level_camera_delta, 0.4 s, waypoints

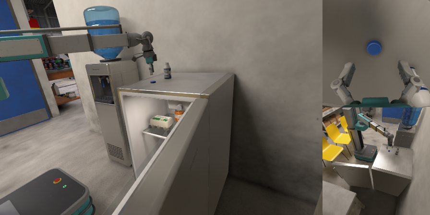R -67 131 955, 6 100 3, 5 -4 100, 70. Camera 1036, -3 34 94, 100 10 0

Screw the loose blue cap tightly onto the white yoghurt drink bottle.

R497501497496480506500
